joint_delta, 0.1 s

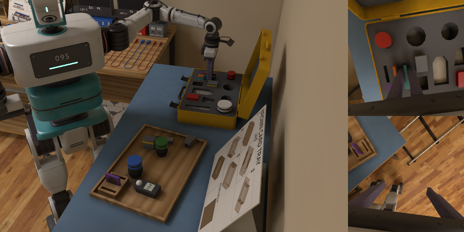R joints 118 57 -97 118 -69 97 -118, 372 -236 219, 0 0 -100, 0 -100 0, 128. L joints 90 131 -92 101 90 -88 18, 114 657 76, 0 0 -100, 74 -67 0, 16. Torso joints 372. Base. Camera 1299 -187 934, -70 38 -60, 48 88 0

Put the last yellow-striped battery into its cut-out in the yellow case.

R500501500500500500500500 L486501550501516464500506 B500500500
